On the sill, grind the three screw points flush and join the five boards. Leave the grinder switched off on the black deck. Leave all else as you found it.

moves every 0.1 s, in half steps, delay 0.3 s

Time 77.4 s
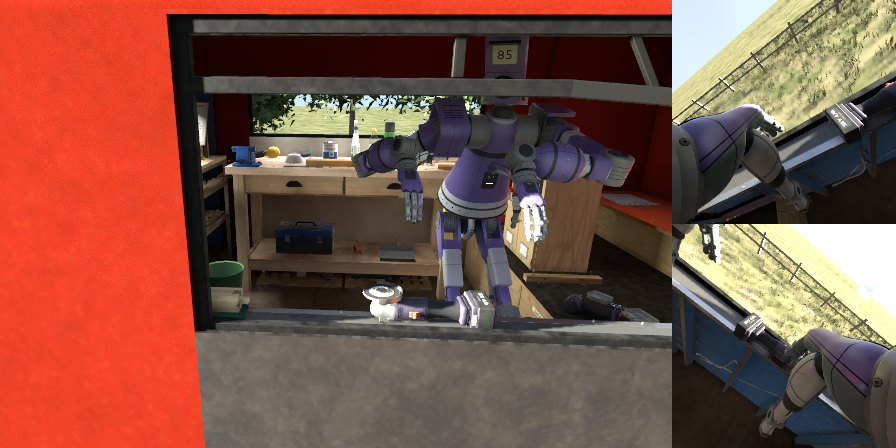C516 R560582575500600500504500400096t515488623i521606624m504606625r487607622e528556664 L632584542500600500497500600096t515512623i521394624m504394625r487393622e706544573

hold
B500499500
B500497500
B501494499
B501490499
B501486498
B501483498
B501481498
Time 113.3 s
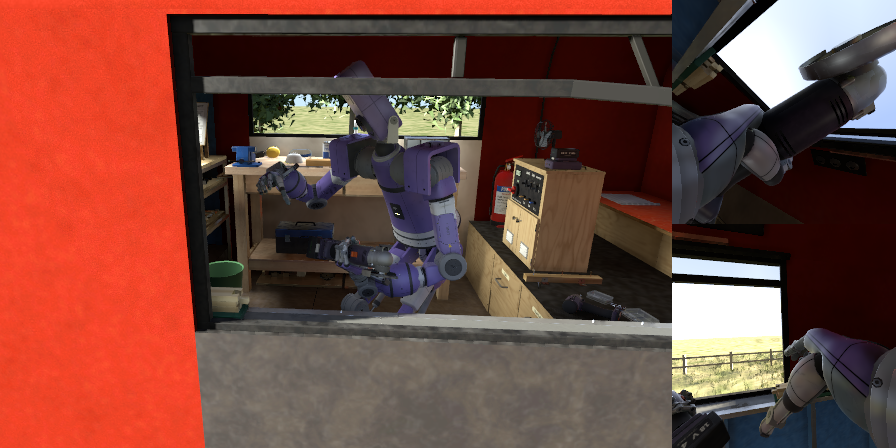C516 R449577621533557425448444435096t515488623i521606624m504606625r487607622e478602723 L510600569500400499571499570000t519459617i523432622m504469596r492469595e597630591

B496514430
B496513434
B496512440
B496511444
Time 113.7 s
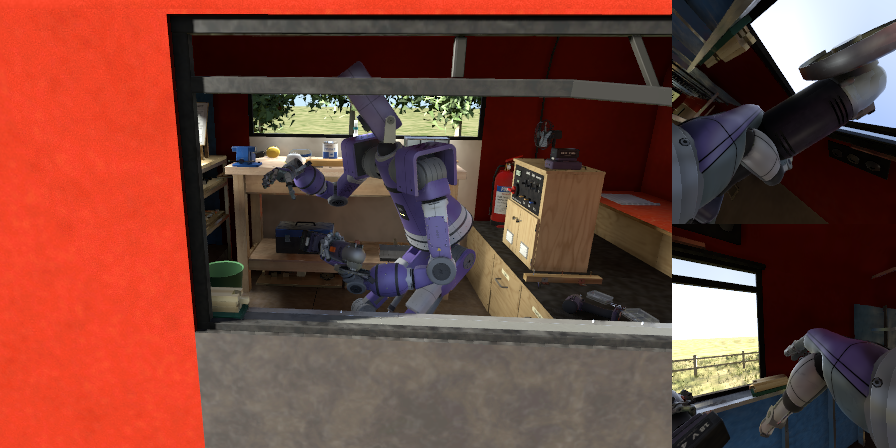C516 R451577644515557419435444448096t515488623i521606624m504606625r487607622e503602738 L498600580500400499585499552000t519459617i523432622m504469596r492469595e587630582

B497510451
B497509457
B498507464
B498505472
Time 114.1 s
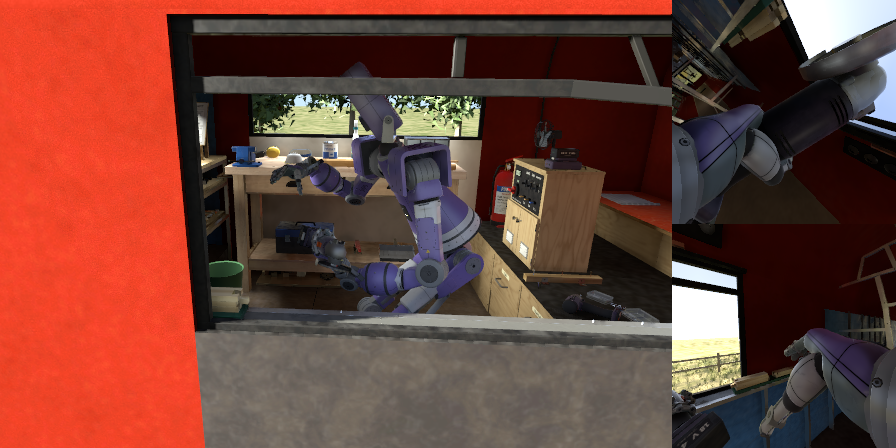C516 R455577662500557418427444461096t515488623i521606624m504606625r487607622e524602745 L490600590500400500593499536000t519459617i523432622m504469596r492469595e578630576

B498504480
B499503488
hold
hold
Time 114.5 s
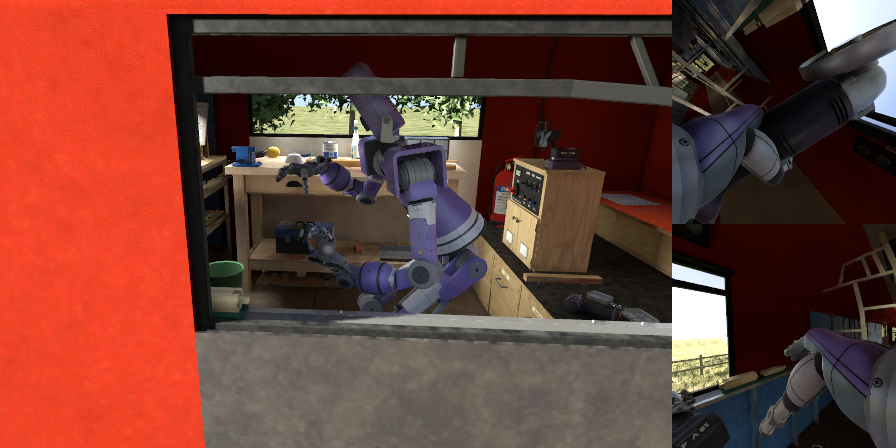C516 R459577671492557419423444468096t515488623i521606624m504606625r487607622e537602747 L487600597499400500596499527000t519459617i523432622m504469596r492469595e573630573

hold
hold
R502498501
hold
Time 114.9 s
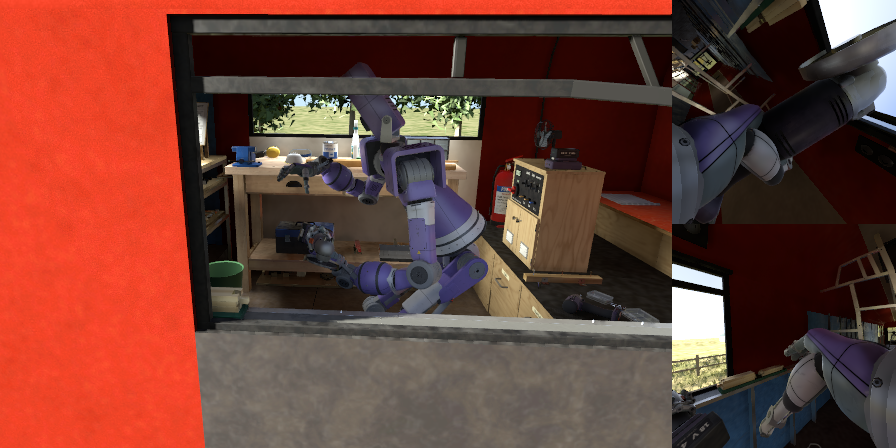C516 R460577672491558419423444469096t515488623i521606624m504606625r487607622e540602747 L486600597499400500597499526000t519459617i523432622m504469596r492469595e571629572

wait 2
Rt517509502i501507497m500503500r500501500
Rt548539497i502520490m500516497r499508497
Rt559569479i504529482m500529491r498521491
Rt537588459i505531476m500537482r496526486
Rt498579455i504519482m500529481r496526482
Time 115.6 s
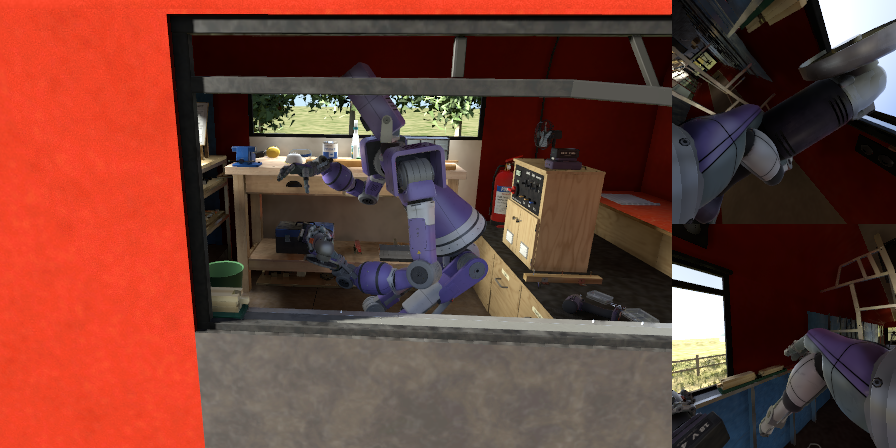C516 R460577672491558419423444469096t519489624i521607624m504607625r487607622e540602747 L486600597499400500597499526000t519459617i523432622m504469596r492469595e572629572

Rt481549470i502509490m501514489r497516486
Rt484521487i500503496m501506494r499506495
Rt492504500i497492508m500494505r500499501
Rt496489508i491463524m499457521r501476516
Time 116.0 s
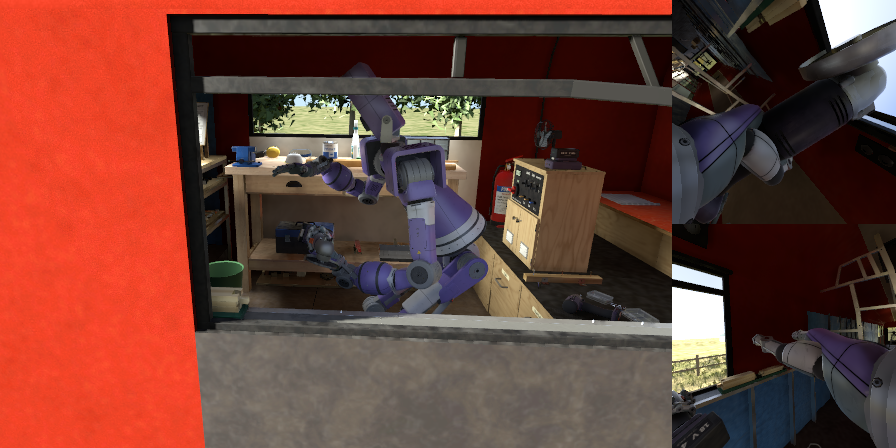C516 R460577672491558419423444469048t577580588i526640602m504646609r484635608e540602747 L486600597499400500597499526000t519459617i523432622m504469596r492469595e572629572

Rt488474512i491430526m500410506r504426513
Rt478461508i495422513m502406468r507406478
Rt468455498i499449501m502441450r506430450
Rr504473454
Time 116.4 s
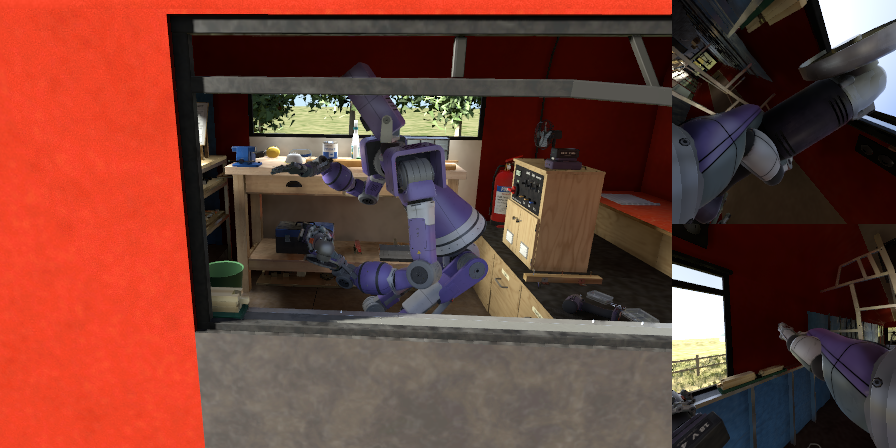C516 R460577672491558419423444469020t558598580i522628612m504638615r483635607e540602747 L486600597499400500597499526000t519459617i523432622m504469596r492469595e572629572

Rt485482494i499497499
Rt494495496i500497499m500499496r500500493
R501498496500498500500t497498497i500495499
R499496471496488499500i501496499 L502486505503504499500
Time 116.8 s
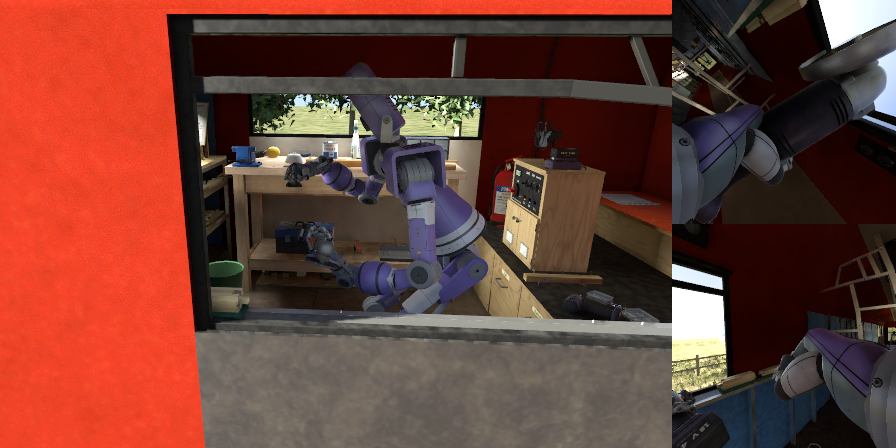C516 R460577672491558419423444469000t528551585i517554626m506544578r490540573e540602747 L486600597499400500597499526000t519459617i523432622m504469596r492469595e572629572

R496492440493478497500i501496499 L502486512505508498500
R500484405492464499500i500498499 L502488522508516497500
R506478379496452500500 L503488529511522494500
R512486373503448499500 L505488536515528491500
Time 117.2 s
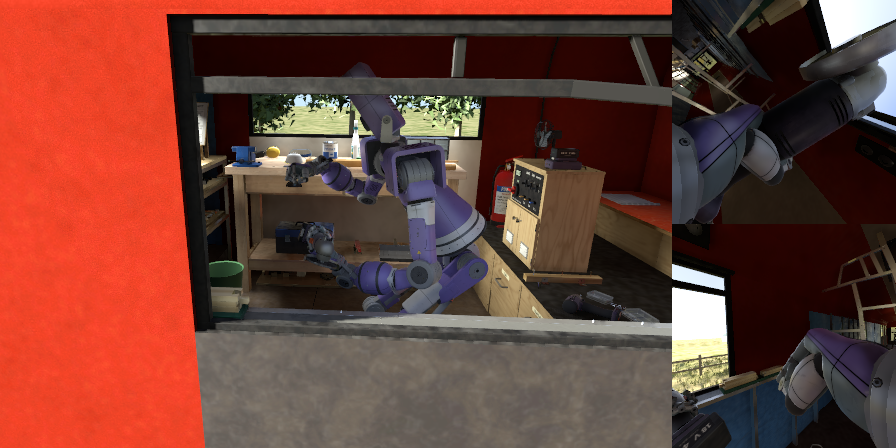C516 R460577670494557418424444467000t521545580i517550625m506543574r490540566e537601747 L487599598499400499597499525000t519459617i523432622m504469596r492469595e572629572

R516502379513448494500 L505488541516530492500
R517536399528452490500i500502501 L506486543516532492500
R515570420540454486500 L504486543516532492500
R513590441547458485500 L505486541516532492500
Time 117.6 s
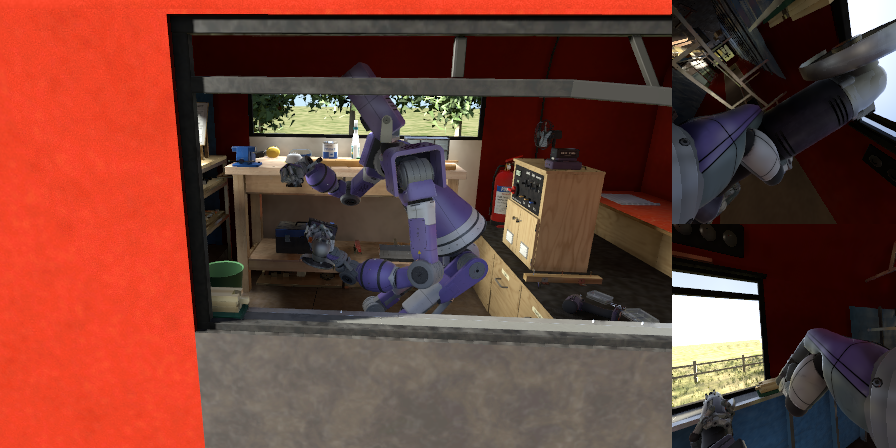C516 R461574646521555419437445446000t521544580i518546624m506543574r490540566e515601739 L487600603494401492599493509000t519459617i523432622m504469596r492469595e573629573

R515594458548464487500 L505486541516530492500
R534594470536476491500 L506486539517530490500
R553590476521488496500 L506486539515530489500
R547566485509496499500 L504486532514526493500
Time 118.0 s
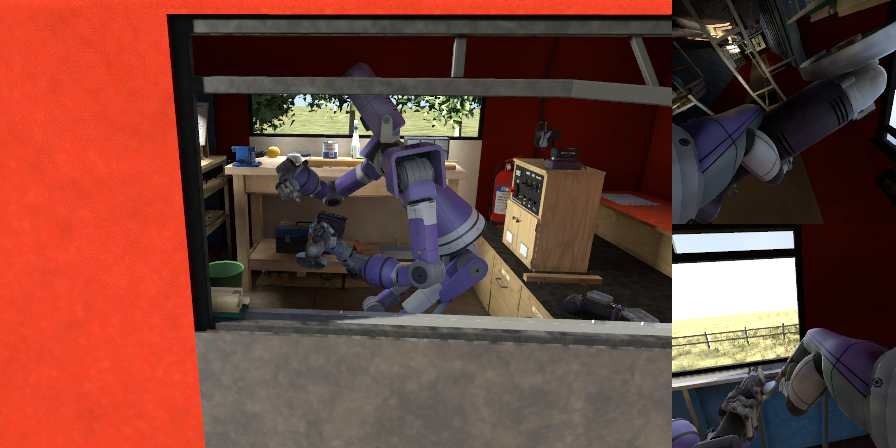C516 R466588629552569449457469415000t521544580i518548624m506543574r490540566e495598723 L487600612484403482598487484000t519459617i523432622m504469596r492469595e574629573

R534540490 L504488523511518494500
R522524494 L500488511506510496500
R516516493 L500488504
R508512490 L498486499503502499500
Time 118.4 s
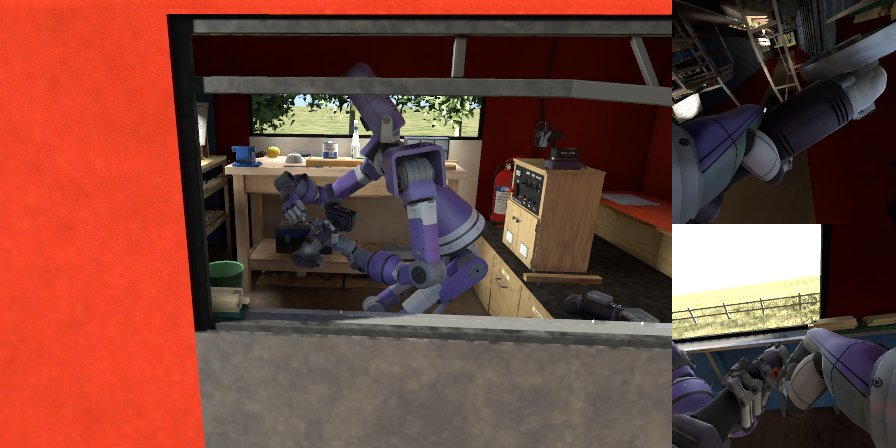C516 R474606625560574469467487407000t521544580i518548625m506543574r490540566e494601718 L488600620474407476591484462000t519459617i523432622m504469596r492469595e574629572

R500508489
R494506487
R493504484 L500488500
R493504484i499504501
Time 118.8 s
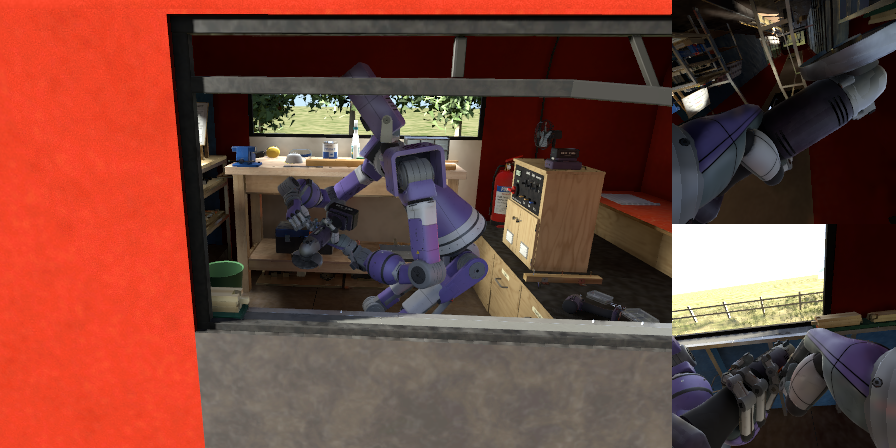C516 R478610623560574469467488407000t521544580i517548625m506543574r490540566e496603718 L488600622471407475589484457000t519459617i523432622m504469596r492469595e574629572

R493502484
R493502486
R494500489i499504501
R494494498
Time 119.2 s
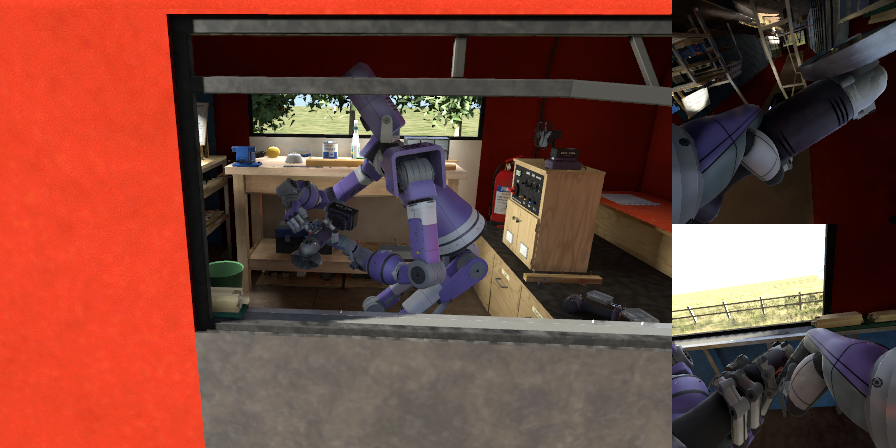C516 R476611620560574469467488407000t521544580i518544623m506543574r490540566e495604715 L488600622472407476589484458000t519459617i523432622m504469596r492469595e573629572

R493488506i498506502
R485478509500500500500
R477470508i499503501 L500488500503500497500
R478472506
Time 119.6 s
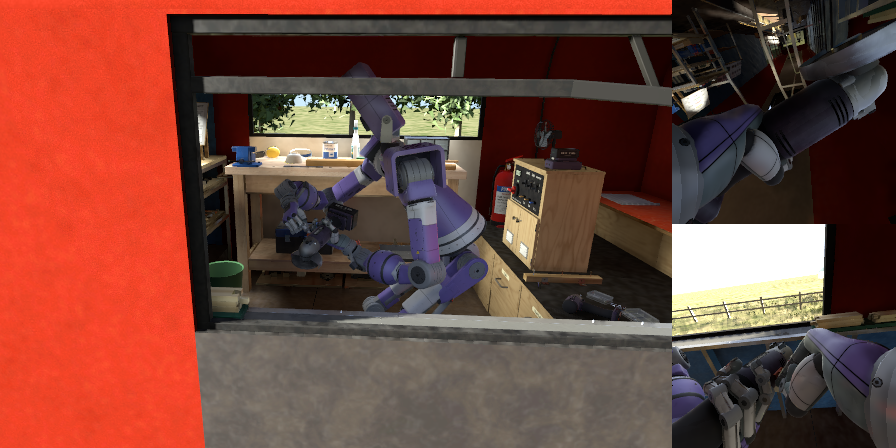C516 R475611619560574469467488406000t521543580i518543623m506543574r490540566e494603713 L488600622472407476589484458000t519459617i523432622m504469596r492469595e573629572

R485480505i500501500 L499488497503500497500
R495490502
hold
hold
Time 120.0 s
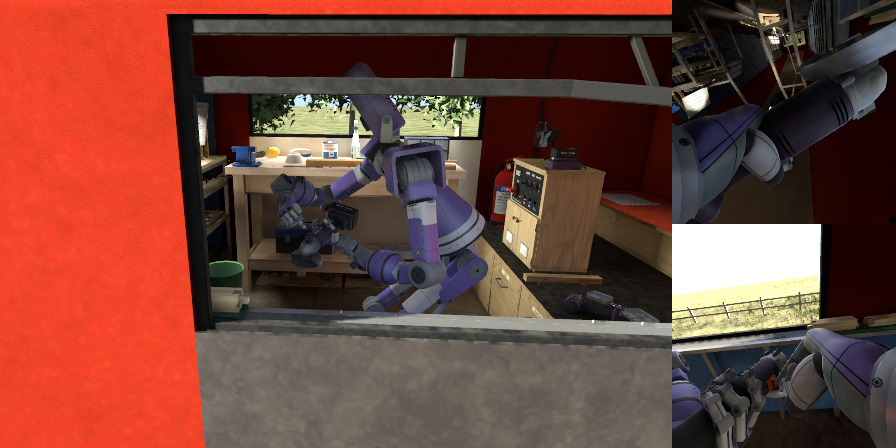C516 R471606620560574469467488407000t521544580i517547624m506543574r490540566e491601713 L488600622471408475589484457000t519459617i523432622m504470596r492469595e574629572

Ri500502501
L500488500
hold
hold
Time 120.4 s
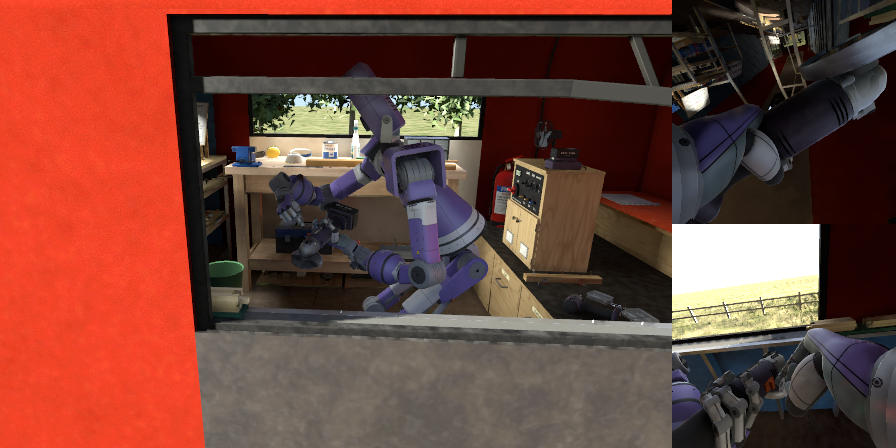C516 R470605620560574469467488406000t521544580i518546624m506543574r490540566e491600712 L488600622471408475589484457000t519459617i523432622m504470596r492469595e574629572

hold
hold
hold
hold
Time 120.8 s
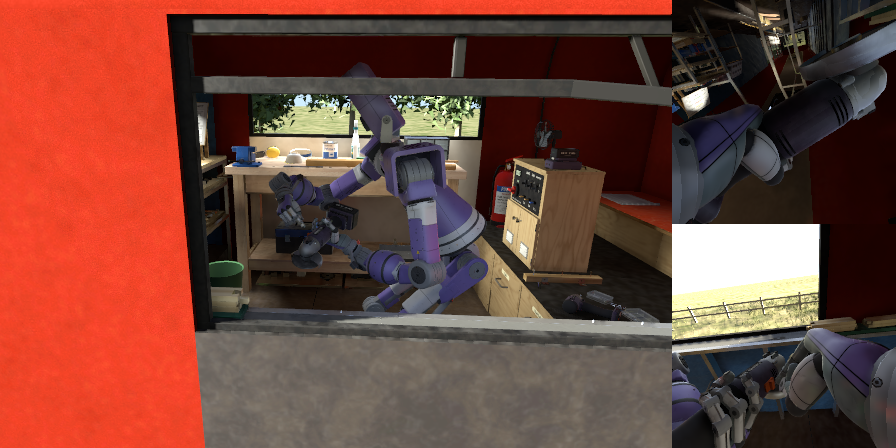C516 R470605620560574469467488406000t521544580i518548625m506543574r490540566e491600712 L488600622471408475589484457000t519459617i523432622m504470596r492469595e574629572

hold
hold
hold
hold
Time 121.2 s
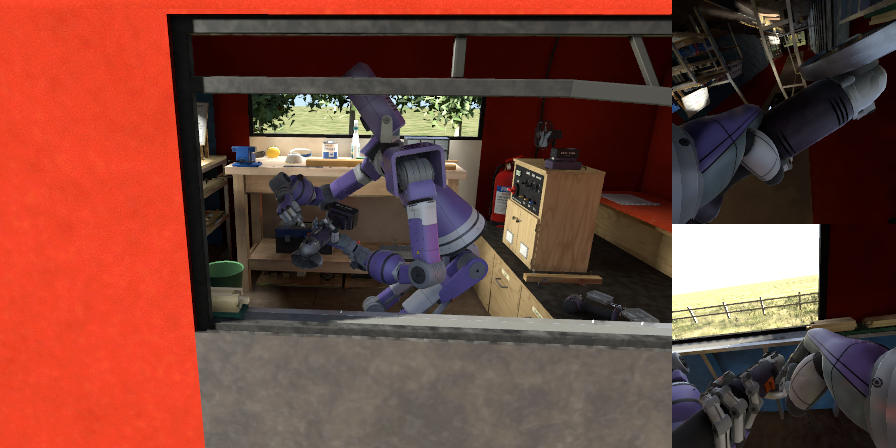C516 R470605620560574469467488406000t521544580i518548625m506543574r490540566e491600712 L488600622471408475589484457000t519459617i523432622m504470596r492469595e574629572

hold
hold
hold
R499494504497502501500
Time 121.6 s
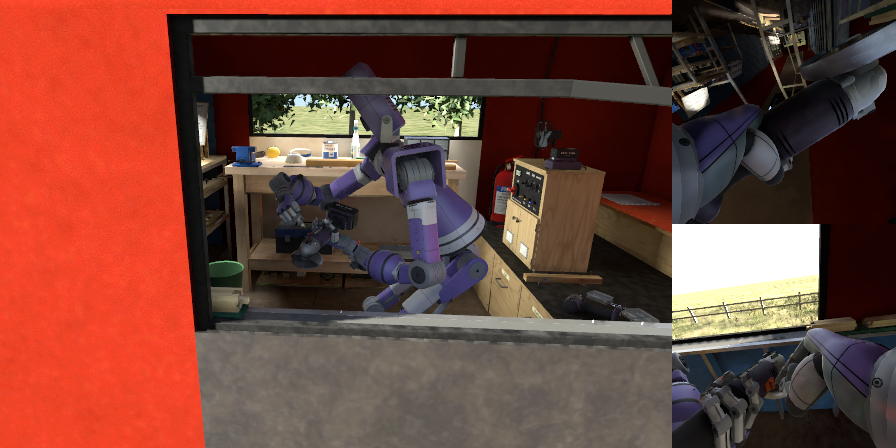C516 R470605620560574469467488406000t521544580i518548625m506543574r490540566e491600712 L488600622471408475589484457000t519459617i523432622m504470596r492469595e574629572

R497484507495504502500
R495470513488508504500 L500488494503498497500
R493460519483512504500 L502488484503496497500
R490450526478518506500 L506486448503484493500
